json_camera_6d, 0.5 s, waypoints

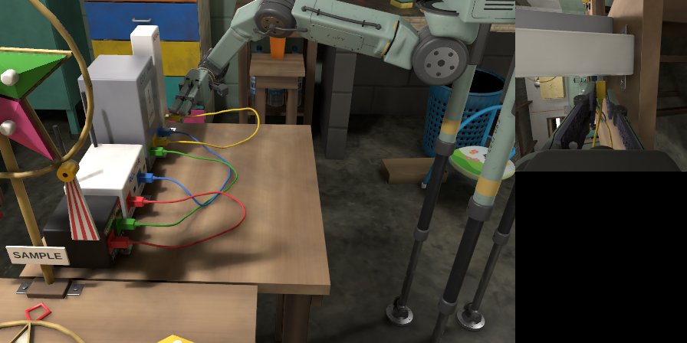R -196 -149 1210, -28 67 -69, 3 73 69, 14. Base. Camera 1387, 0 -83 -55
{"arm": {"position": [-0.196, -0.149, 1.210], "rotation": [-0.961, -0.172, 0.217, 0.026, 0.727, 0.686], "gripper": 0.014}, "base": [0.000, 0.000, 0.000]}

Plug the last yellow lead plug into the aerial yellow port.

{"arm": {"position": [-0.216, -0.148, 1.209], "rotation": [-0.949, -0.193, 0.247, 0.025, 0.739, 0.673], "gripper": 0.000}, "base": [0.000, 0.000, 0.000]}
